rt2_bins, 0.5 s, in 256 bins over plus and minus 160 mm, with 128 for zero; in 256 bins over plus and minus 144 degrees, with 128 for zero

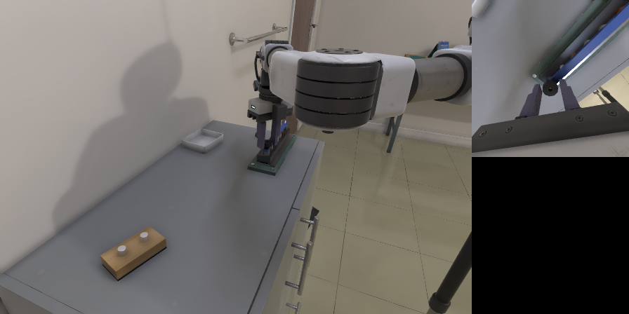R 652 32 78, 0 1 -100, -37 -93 0, 34. Base. Camera 322 676 419, 49 -73 -48, -82 -57 3

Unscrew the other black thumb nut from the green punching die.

0 128 128 128 128 128 127 254 128 128 128
